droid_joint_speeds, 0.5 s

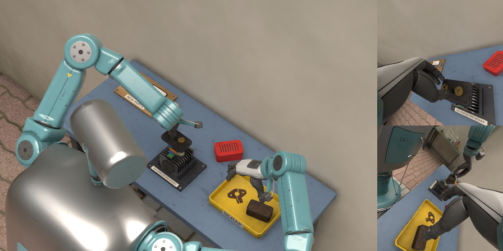R joints 117 66 -90 110 127 -74 -47, 439 -228 183, 0 0 -100, -1 100 0, 96, tips 15 -11 123, 21 104 124, 4 104 125. L joints 149 8 -118 112 102 -85 136, 460 71 178, 0 -1 -100, -70 -71 1, 25, tips 15 -27 124, 21 -67 125, 4 -67 125. Torso joints 209. Base. Camera -411 -739 1680, 47 41 -78, 66 -75 1

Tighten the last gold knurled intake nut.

[0.00, 0.00, 0.00, 0.01, 0.00, 0.00, 0.00, 0.00, 0.000, 0.000, 0.000, 0.000, 0.000, 0.000, 0.000, 0.000, 0.000, -0.26, -0.28, -0.13, -0.75, 0.73, -0.49, 1.01, 0.81, 0.001, -0.003, 0.000, 0.000, 0.010, 0.000, 0.001, 0.010, 0.000, 0.001, 0.000, 0.000, 0.000]
